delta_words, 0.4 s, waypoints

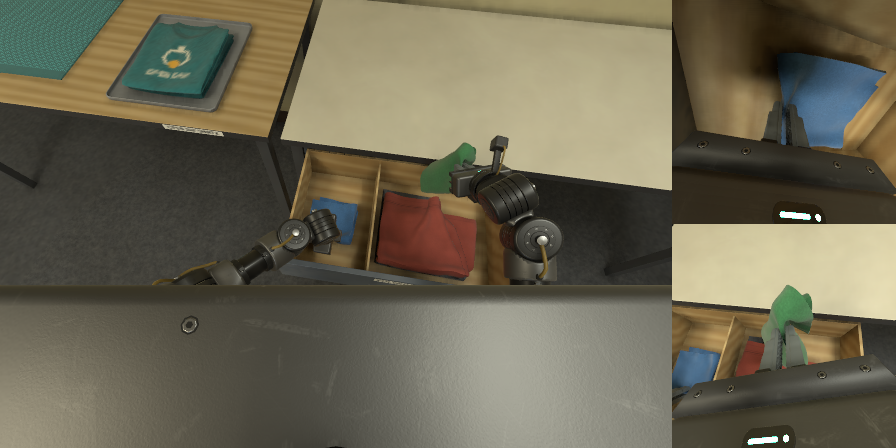R 307 589 411, 0 64 77, 98 -13 11, 7. L -26 835 326, 4 97 25, 17 -26 95, 8. Base. Head 0 66. Camera 867, 0 91 41, 100 0 0

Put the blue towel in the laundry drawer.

R right 0 tipaway 0 close 2 L left 1 down 4 near 3 tipnear 1 close 3 E501500
